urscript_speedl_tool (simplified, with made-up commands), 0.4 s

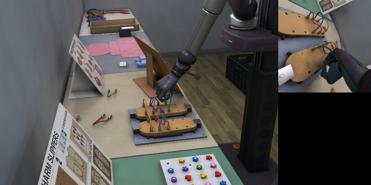R 95 636 1277, -16 97 21, -80 0 -60, 0, tips 17 36 107, 19 54 109, 6 43 74, -10 40 66, -22 39 60. Base. Camera 689, -2 42 91, 100 4 0

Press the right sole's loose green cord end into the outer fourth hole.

speedl(in_tool([0.002, -0.003, 0.006, 0.00, 0.00, 0.00]), a=5)
rq_move(255)
set_thumb([0.002, 0.005, -0.005])
set_index([0.001, -0.003, -0.004])
set_middle([0.000, 0.001, -0.005])
set_ring([0.000, 0.003, -0.004])
set_little([0.002, 0.000, -0.004])
set_base([0.000, 0.000, 0.000])
